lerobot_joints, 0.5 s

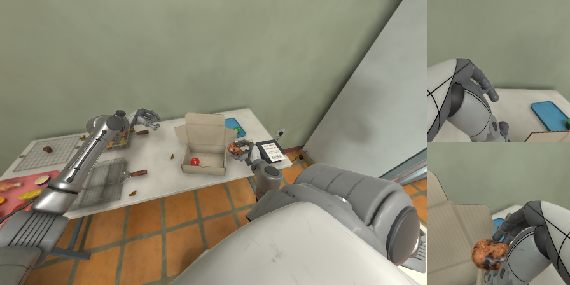R joints -36 41 -13 134 -43 -52 139, 402 -423 122, 81 17 -55, 33 -92 20, 45, tips 14 20 134, 25 83 135, 7 80 135, -11 47 60. L joints 60 11 -41 71 75 -44 37, 719 -198 212, -33 -75 -57, -89 45 -7, 21, tips 15 -25 122, 17 -77 123, 7 -47 80, -11 -44 71. Torso joints 747. Base. Head -39 46. Camera 116 -54 647, 54 -44 -72, -63 -78 0
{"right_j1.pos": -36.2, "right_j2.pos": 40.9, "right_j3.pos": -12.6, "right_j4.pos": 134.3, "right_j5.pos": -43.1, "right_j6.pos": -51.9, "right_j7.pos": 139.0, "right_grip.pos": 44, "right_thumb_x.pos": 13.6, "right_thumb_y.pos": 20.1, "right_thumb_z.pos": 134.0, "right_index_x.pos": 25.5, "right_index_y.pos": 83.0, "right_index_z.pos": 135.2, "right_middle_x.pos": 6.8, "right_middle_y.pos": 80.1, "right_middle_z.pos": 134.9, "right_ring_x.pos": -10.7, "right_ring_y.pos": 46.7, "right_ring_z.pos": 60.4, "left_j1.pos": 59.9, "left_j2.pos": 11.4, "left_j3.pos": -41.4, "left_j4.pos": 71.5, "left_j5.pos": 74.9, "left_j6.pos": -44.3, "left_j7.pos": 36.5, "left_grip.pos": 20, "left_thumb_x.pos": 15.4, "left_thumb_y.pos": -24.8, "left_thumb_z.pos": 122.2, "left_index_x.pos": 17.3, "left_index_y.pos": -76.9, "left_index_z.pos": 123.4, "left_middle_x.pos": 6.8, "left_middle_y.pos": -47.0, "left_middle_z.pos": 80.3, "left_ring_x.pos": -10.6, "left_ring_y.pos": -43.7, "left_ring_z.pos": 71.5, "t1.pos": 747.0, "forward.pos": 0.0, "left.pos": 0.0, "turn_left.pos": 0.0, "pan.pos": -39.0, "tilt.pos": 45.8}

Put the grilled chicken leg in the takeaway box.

{"right_j1.pos": -6.4, "right_j2.pos": 18.3, "right_j3.pos": -28.7, "right_j4.pos": 132.3, "right_j5.pos": -46.4, "right_j6.pos": -91.8, "right_j7.pos": 116.1, "right_grip.pos": 30, "right_thumb_x.pos": 10.6, "right_thumb_y.pos": 31.1, "right_thumb_z.pos": 132.0, "right_index_x.pos": 24.9, "right_index_y.pos": 76.5, "right_index_z.pos": 134.4, "right_middle_x.pos": 6.8, "right_middle_y.pos": 75.9, "right_middle_z.pos": 133.9, "right_ring_x.pos": -10.7, "right_ring_y.pos": 46.8, "right_ring_z.pos": 60.4, "left_j1.pos": 60.0, "left_j2.pos": 11.5, "left_j3.pos": -41.5, "left_j4.pos": 71.8, "left_j5.pos": 74.6, "left_j6.pos": -44.4, "left_j7.pos": 37.0, "left_grip.pos": 20, "left_thumb_x.pos": 15.1, "left_thumb_y.pos": -24.8, "left_thumb_z.pos": 122.1, "left_index_x.pos": 17.1, "left_index_y.pos": -77.3, "left_index_z.pos": 123.5, "left_middle_x.pos": 6.6, "left_middle_y.pos": -47.0, "left_middle_z.pos": 80.9, "left_ring_x.pos": -11.4, "left_ring_y.pos": -43.7, "left_ring_z.pos": 71.1, "t1.pos": 745.8, "forward.pos": 0.1, "left.pos": 0.1, "turn_left.pos": 0.0, "pan.pos": -38.8, "tilt.pos": 45.7}
